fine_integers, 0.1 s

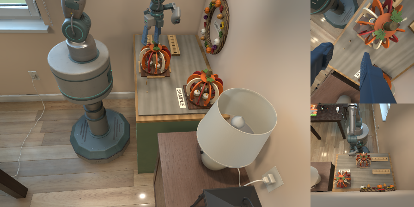R 438 -27 1117, 1 0 -100, 91 41 1, 60. Base. Camera 321 -987 1755, 10 63 -77, 99 -8 6
43797,-2677,111732,16965,26274,85,6015,0,0,0

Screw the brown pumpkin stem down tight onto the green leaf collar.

done
